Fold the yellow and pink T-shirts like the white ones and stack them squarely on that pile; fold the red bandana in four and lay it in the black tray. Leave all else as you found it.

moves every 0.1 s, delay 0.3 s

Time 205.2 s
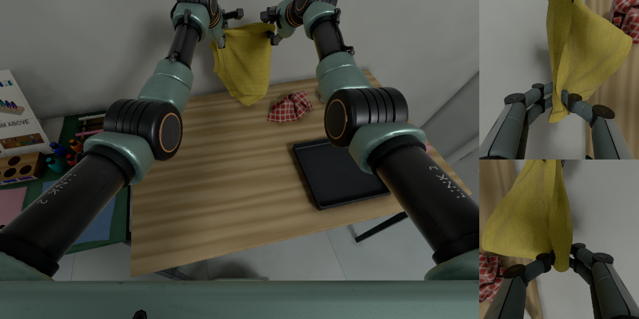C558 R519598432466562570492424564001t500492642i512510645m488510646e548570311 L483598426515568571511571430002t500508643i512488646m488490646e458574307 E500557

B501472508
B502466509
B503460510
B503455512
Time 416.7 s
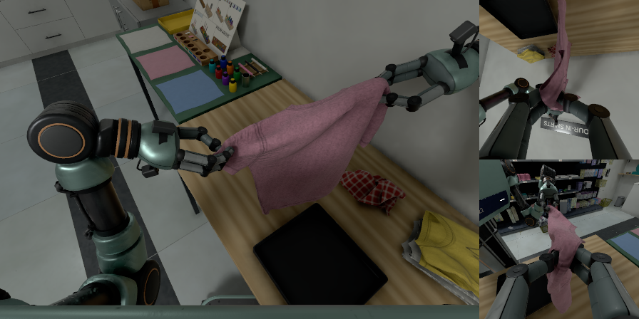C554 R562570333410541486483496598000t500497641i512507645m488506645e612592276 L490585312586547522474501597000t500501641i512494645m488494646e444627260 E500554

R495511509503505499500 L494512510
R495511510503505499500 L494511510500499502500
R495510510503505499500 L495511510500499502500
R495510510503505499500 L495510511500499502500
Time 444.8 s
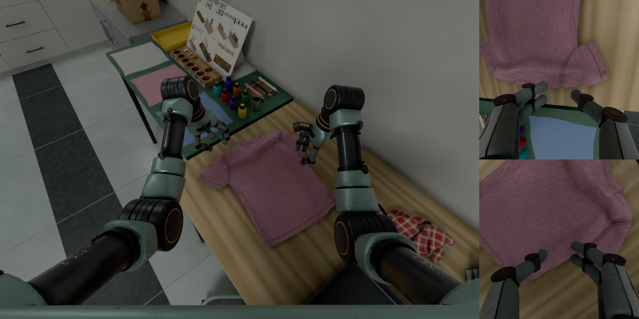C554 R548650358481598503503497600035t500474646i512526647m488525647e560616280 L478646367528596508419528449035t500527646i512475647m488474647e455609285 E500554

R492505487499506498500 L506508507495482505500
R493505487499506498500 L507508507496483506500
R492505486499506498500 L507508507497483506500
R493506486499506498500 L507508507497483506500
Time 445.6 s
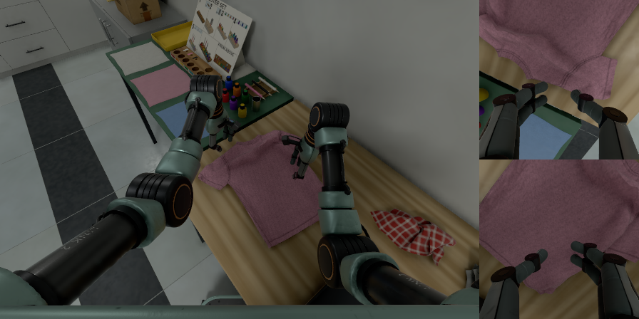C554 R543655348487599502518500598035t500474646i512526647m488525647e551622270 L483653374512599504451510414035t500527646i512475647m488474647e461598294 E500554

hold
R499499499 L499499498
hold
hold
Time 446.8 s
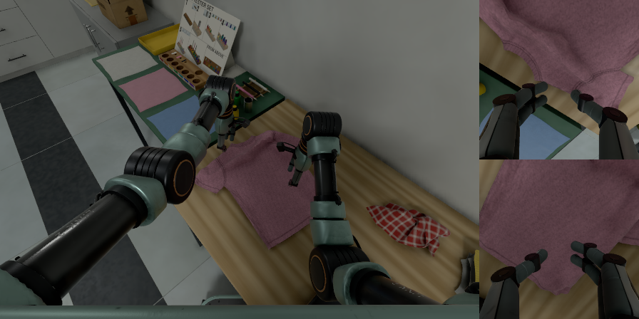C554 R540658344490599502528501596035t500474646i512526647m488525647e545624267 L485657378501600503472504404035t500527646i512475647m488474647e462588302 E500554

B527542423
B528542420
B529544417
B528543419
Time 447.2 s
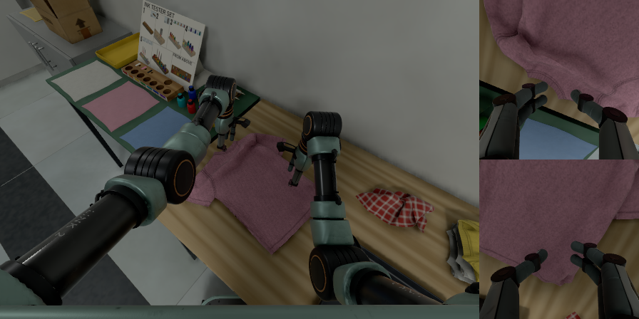C554 R540658344490599502528501596035t500474646i512526647m488525647e547624267 L485657378501600503472503404035t500527646i512475647m488474647e462588300 E500554

B527542422
B525540425
B523537431
L500499498 B520531441
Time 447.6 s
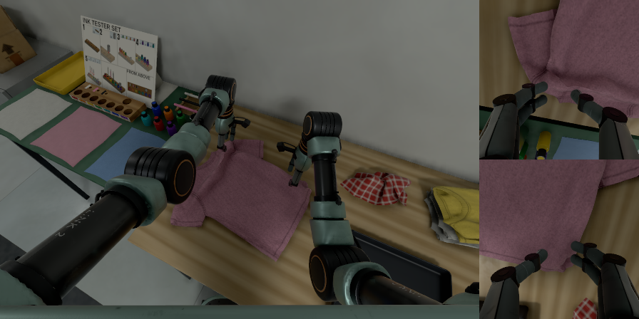C554 R540658343490599501528501596035t500474646i512526647m488525647e547624266 L485658378501600503472503404035t500527646i512475647m488474647e463587300 E500554

B517527449
B513522460
B509516470
B506510482
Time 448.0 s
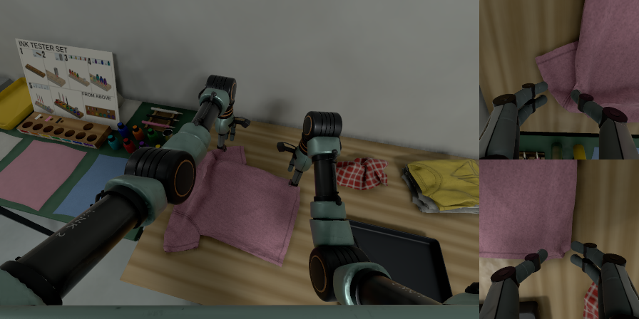C554 R540658343490599502528501596035t500474646i512526647m488525647e548624266 L486658378501600503472503404035t500527646i512475647m488474647e463588300 E500554

hold
hold
hold
hold
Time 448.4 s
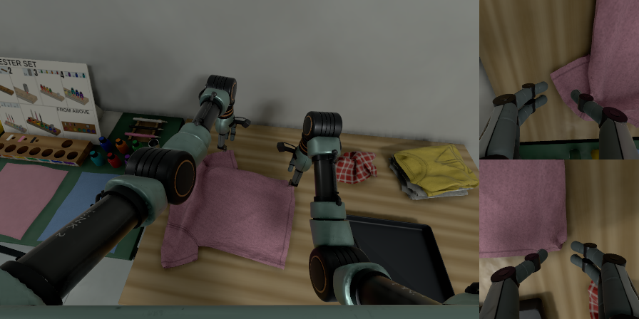C555 R540658343490599501528501596035t500474646i512526647m488525647e547624266 L486658378501600503472503404035t500527646i512475647m488474647e463588299 E500554

hold
hold
R499507499499500499500t500498500i500502500m500502500 L499507498501500498500
R498515499498500498500t500497500i500503500m500504500 L500515498502500497500m500501500
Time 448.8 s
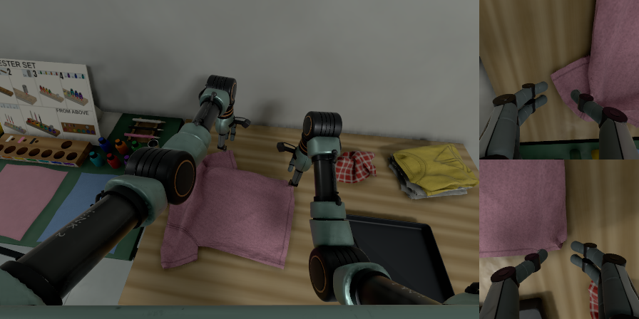C554 R540658343490599502528501596035t500474646i512526647m488525647e546624266 L485658378501600503472503404035t500527646i512475647m488474647e463588300 E500554

R498519499497500498500 L500519498503500496500
R498517500t500498500 L500516499503501497500
R499515500499501499500 L500514499503500498500
R499513499499500499500 L500512498504500498500
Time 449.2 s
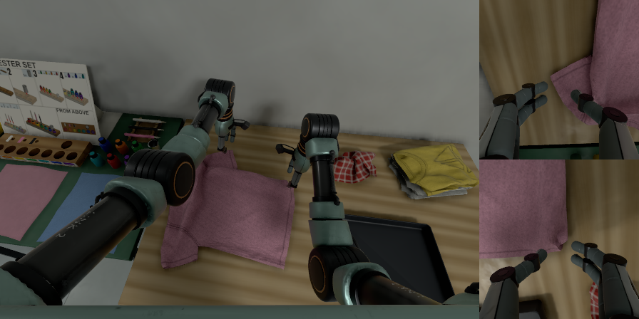C554 R540661343491600500528503596038t500472646i512527647m488527647e546624266 L485661378503600504472505404035t500527646i512475647m488474647e462589299 E500554

R500511499 L499511497
R500509499 L499510498503500499500
R500508499 L499507499
R499508499 L499507497502500500500
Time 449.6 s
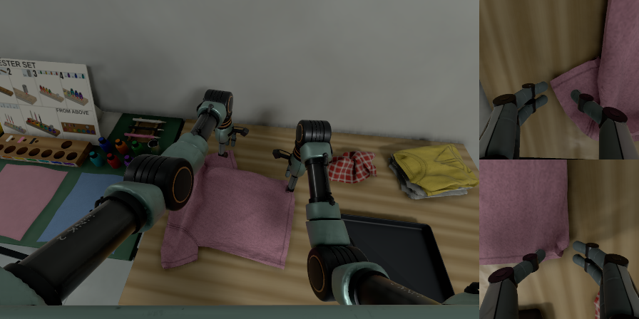C554 R539668343493600497528505596042t500470646i512529647m488529647e546624266 L486668378507599509472510405035t500527646i512475647m488475647e461592297 E500554

R500506499 L499505498501500501500
R500504499 L500505498
R500502499 L500501499500500501500
Lt500499500
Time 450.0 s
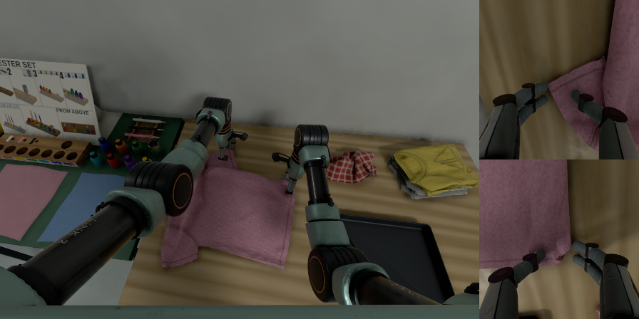C554 R539672343493600497528505596042t500470646i512529647m488529647e546624266 L486672378508599512472513405035t500527646i512475647m488475647e461594296 E500554

Lt500499500
hold
hold
hold
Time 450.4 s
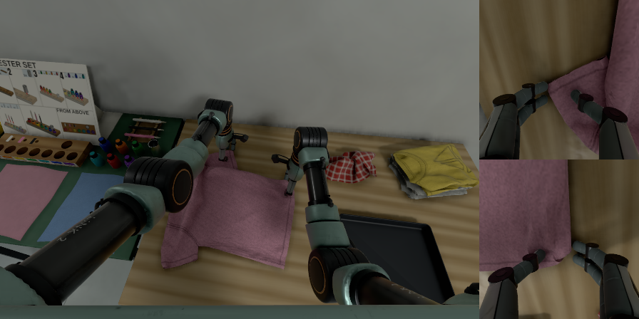C554 R539673344493600497528505596042t500470646i512529647m488529647e546624266 L486673378506599512472513405035t500527646i512475647m488475647e461592298 E500554

hold
R500499500 Lt500500499
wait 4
Rt500502500i500498500m500498500 Lt500499500i500503499m500503499
R500500499 Lt500493499i500508498m500507498
Lt500487497i500512497m500511497
Lt500487496i500511497m500511497
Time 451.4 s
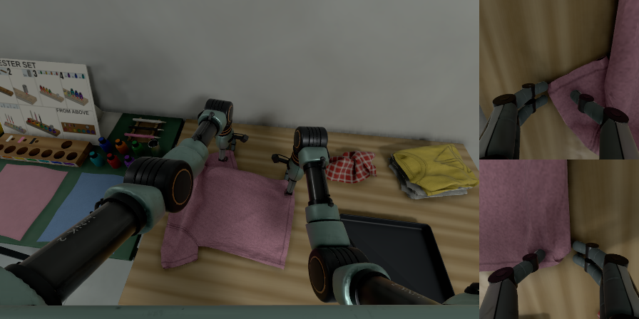C554 R539673344493600497528505596042t500470646i512529647m488529647e546624266 L486673378506599512472513405034t500526645i512475647m488475647e461592298 E500554

Rt500501499i500499499m500498499 Li500508498
Rt500505499i500496499m500495499 Lt500498500i500503500m500503500
Rt500509498i500493498m500492498 Lt500508504i500493503m500493503
Rt500516495i500488497m500488497 L500499498
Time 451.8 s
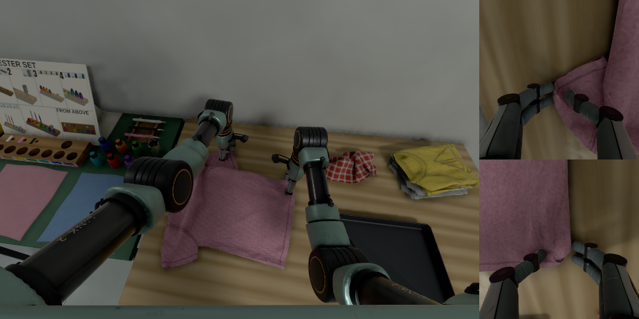C554 R539674344493600497528505596038t500472646i512527647m488527647e547624266 L486673378506599512472513405013t500515642i512485644m488485644e461592298 E500554

Rt500522491i500482494m500482494 Lt500506503i500496502m500496502
Rt500520492i500483495m500484495 Li500499501
Rt500510497i500490498m500490498 Lt500499500i500502500
Rt500500502i500498501m500498501 Lt500496499i500505499m500504499
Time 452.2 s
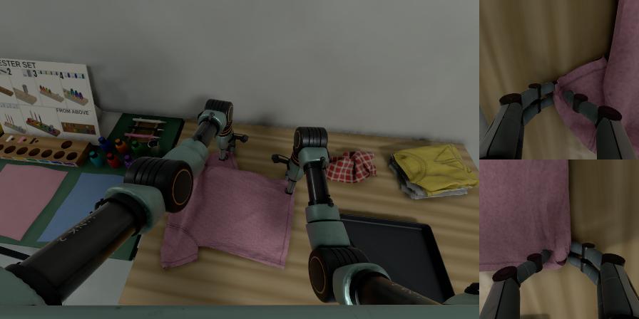C554 R539674344493600497528505596022t500481643i512520645m488520645e547624266 L486674378506599512472513405018t500518644i512483646m488483646e461592298 E500554

Rt500498503i500500502m500500502 Lt500492498i500507498m500506498
Rt500495503i500502501m500503501 Lt500489496i500509497m500509497
Rt500491504i500506502m500507502 L499499498t500492497m500507498
Rt500488504i500508503m500509503 Lt500497500i500503500m500503500
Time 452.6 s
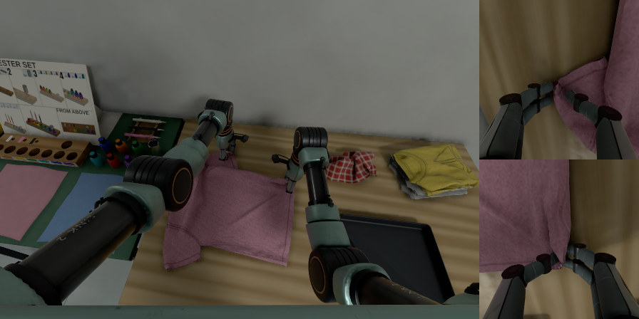C554 R539674344493600497528505596000t500495639i512509643m488508643e547624266 L486673378506599512472513405019t500518645i512483647m488482646e461592298 E500554

Ri500507502 Lt500502502i500500501m500500501
Lt500503502i500498501m500499501
R499500499t500499500i500501500m500501500 Li500499501m500499501
Rt500504499i500497499m500497499 Lt500503501i500498501m500499501
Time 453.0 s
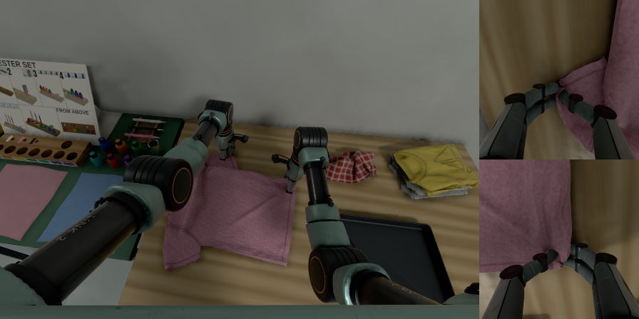C554 R539674344493600497528505596008t500488643i512513645m488512645e547624266 L486674378506599512472513405000t500508641i512491644m488490644e461592298 E500554

Rt500508498i500493499m500493498 Lt500504501i500497501m500497501
R500499499t500512496i500490497m500490497 Lt500505502i500496501m500497501
Rt500513495i500489496m500489496 Lt500503502i500499501m500499501
Rt500511495i500490496m500490496 Lt500502501
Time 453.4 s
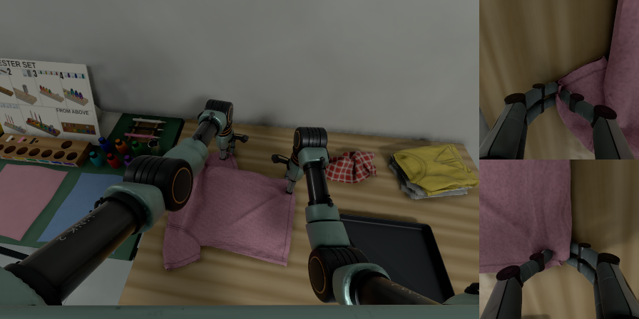C554 R539674344493600497528505596018t500482645i512517646m488517646e546624266 L486674378506599512472513405005t500511644i512490646m488489646e461592298 E500554

Rt500505499i500495499m500495499 Lt500497499i500503499m500503499
Rt500501500i500498500m500499500 Lt500493498i500506498m500506498
Rm500499500 Lt500493498i500506498m500506498
Rt500502500i500497500m500498500 Lt500491496i500508497m500508497
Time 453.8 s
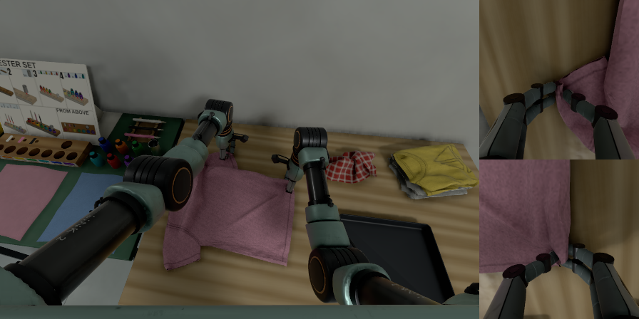C554 R539674344493600497528505596000t500493641i512508643m488507643e546624266 L486674378506599512472513405010t500514645i512487647m488487647e461592298 E500554

Rt500504499i500496499m500496499 L499499498t500491496i500508497m500508497
Rt500511495i500490496m500491496 Lt500492496i500508497m500507497
Rt500512494i500489496m500490496 L499499498m500506498
R500500499t500510496i500491497m500492497 Li500507498
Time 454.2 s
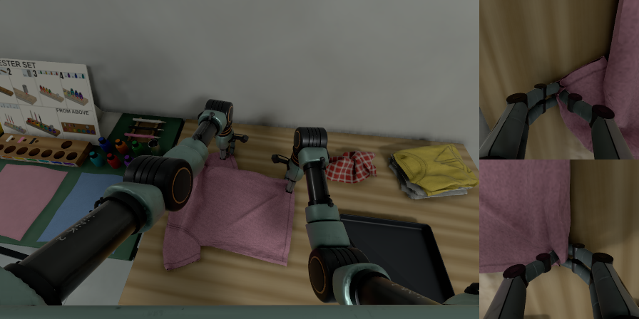C554 R539674344493600497528505596000t500493642i512508644m488507644e546624266 L486674378506599512472513405000t500507643i512493645m488492645e461592298 E500554

Rt500517491i500486493m500486494 Lt500486493i500512495m500511496
Rt500519489i500484492m500485493 L500499497t500480489i500516492m500515493
R499500499t500519489i500483492m500484492 Lt500480488i500517491m500515492
Lt500480488m500515492
Lt500480488
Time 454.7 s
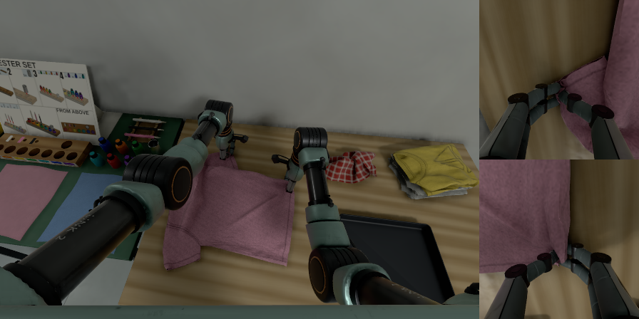C554 R539674344493600497528505596000t500494643i512507645m488506644e547624266 L486674378507599512472513405000t500507643i512494645m488495644e461591298 E500554

Rt500519488m500484492 L499499498
hold
hold
hold
hold
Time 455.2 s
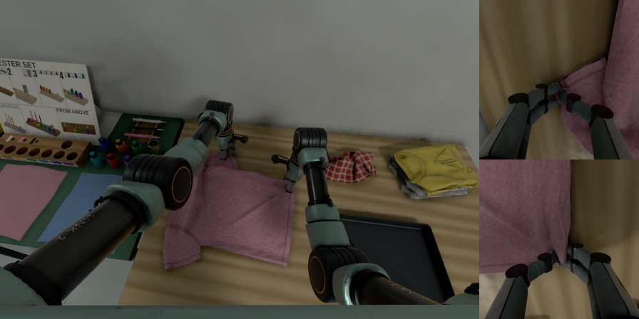C554 R539674344493600497528505596000t500494643i512507645m488506644e546624266 L486674378506599512472513405000t500506643i512494645m488495644e461591298 E500554

hold
L499498497
L499498496
hold
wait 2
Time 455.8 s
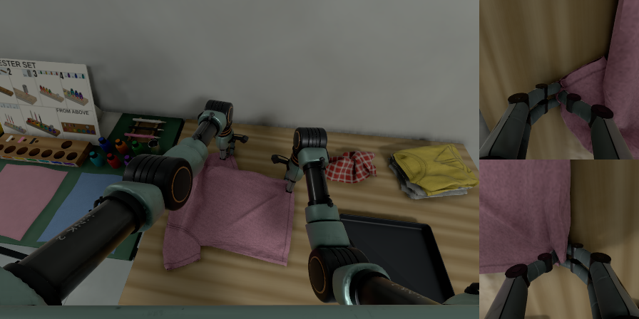C554 R539674344493600497528505596000t500494642i512507645m488505644e546624266 L486674378506599512472513405000t500506643i512494645m488495644e461591298 E500554

hold
R501497499502501500500 L499491498499500499500
R501495498504501500500 L498483499498500499500
R501494498504500501500 L497480499497500499500
R500493498504500501500 L497480498497500498500
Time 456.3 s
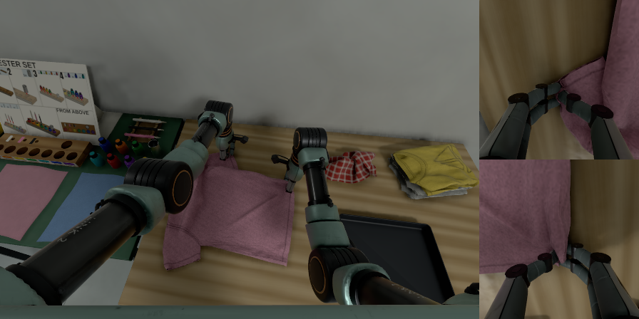C554 R539674344493600497528505596000t500494642i512507645m488505644e546624266 L486674378506599512472513405000t500506643i512494645m488495644e461593297 E500554

R501493499504500501500 L497480498498501497500
R500494498503500501500 L497481498498501497500
R500494498503500501500 L497482498497500497500
R500494498503500501500 L497483498497500497500
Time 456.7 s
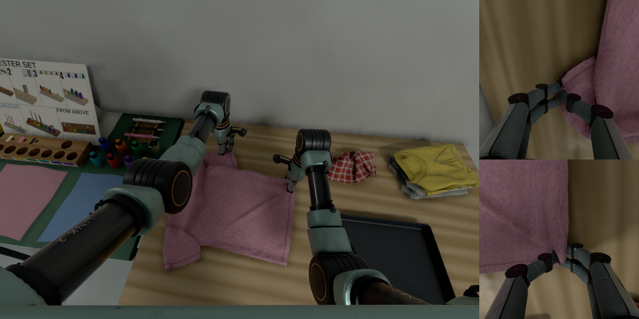C554 R540672344492600503529499596000t500494642i512507645m488505644e547625263 L485666378509599508472510405000t500506643i512494645m488495644e461593297 E500554

R500494499504500501500 L495483497498501497500
R500495498504500501500 L495482496499501497500
R500494498503499502500 L494482493499501497500
R500494497503499502500 L494482491500501496500
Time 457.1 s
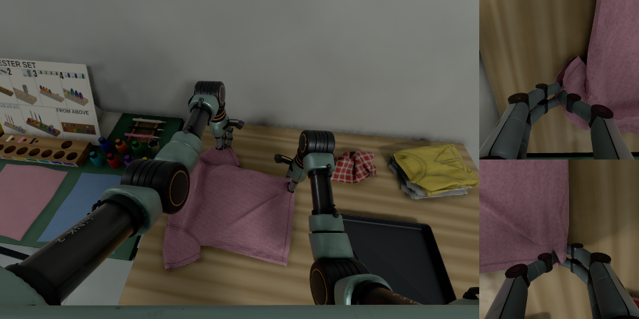C554 R540670343490599507529496596000t500494642i512507645m488505644e547626260 L484660378513599504472508404000t500506643i512494645m488495644e459593297 E500554

R500494497503500501500 L493483490501500496500
R500495496504500501500 L493484488501500496500
R500495497504500501500 L493485486502501496500
R500495497503499501500 L493487486503501496500
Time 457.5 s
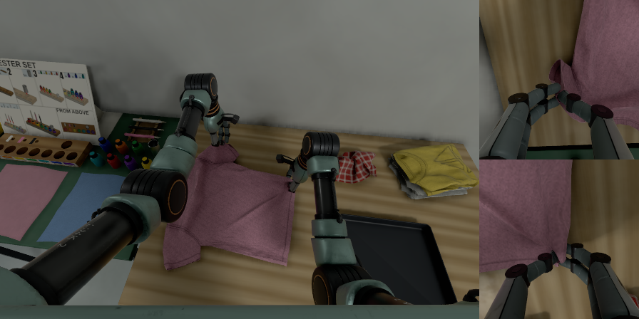C554 R540668343488598512528491596000t500494642i512507645m488505644e548627258 L482652375519598504471509405000t500506643i512494645m488495644e458598295 E500554

R500496497503499501500 L493490487504500496500
R500496496504499502500 L492491487504500496500
R500497496505499502500 L493493486505500496500
R500496496505499501500 L493494485505500496500
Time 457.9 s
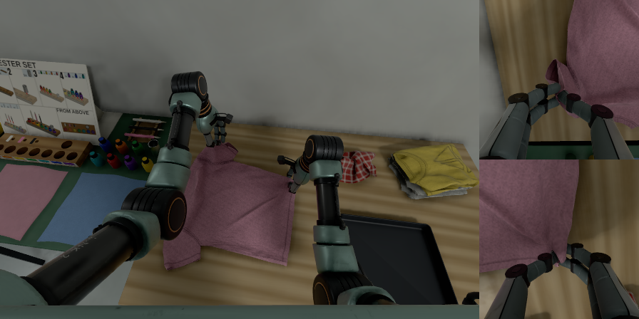C554 R540666342486598517528487595000t500494642i512507645m488505644e548628255 L479647370524597507471515405000t500506643i512494645m488495644e457605289 E500554

R500497496506500501500 L493495484505500496500
R499498496507500501500 L493495484505501496500
R499498496508499501500 L493496483504501496500
R499497495508498501500 L493496483504501496500
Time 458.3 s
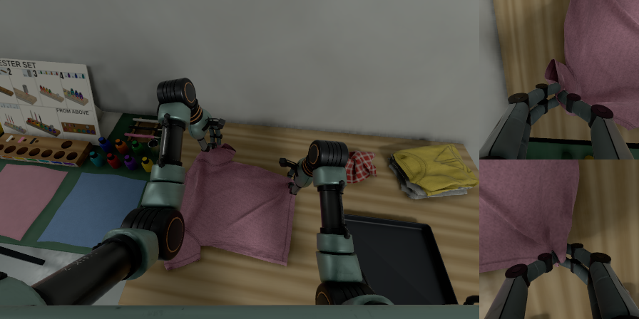C554 R540665341484596524527481594000t500494642i512507645m488505644e549629251 L476644365530594514472523407000t500506643i512494645m488495644e456612282 E500554

R500498495509499501500 L492496482504500496500
R500498495509499501500 L492497481504500497500
R499499495509499501500 L493498481504501497500
R499499496509499500500 L493498482504501497500
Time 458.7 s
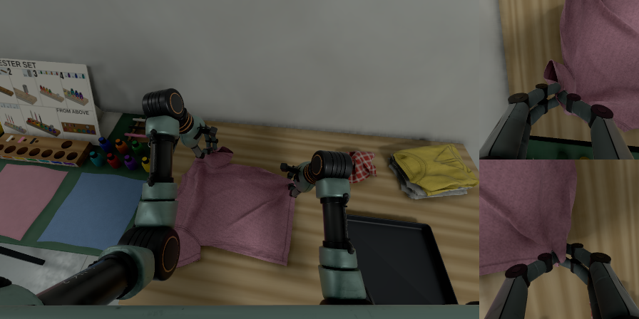C554 R540664340482592534526471592000t500494642i512507645m488505644e549630244 L474642358535591520473531409000t500506643i512494645m488495644e453619274 E500554

R500499497506500500500 L495499488
R500499498 L498499495
R500499500501500500500 L500500499500500500500
hold
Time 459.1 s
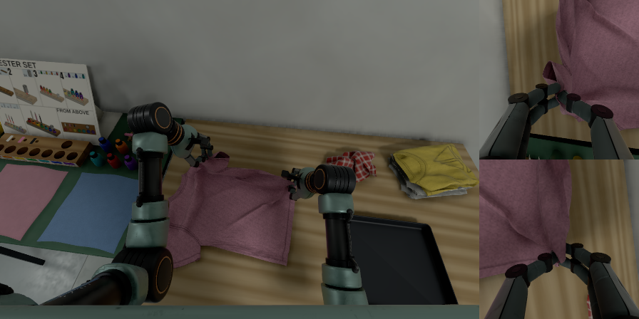C554 R539664339481587545525460588000t500494642i512507645m488505644e549631236 L471642351539588525473537411000t500506643i512494645m488495644e450624265 E500554

R500499499t500519489
hold
hold
R500499498 L500499500
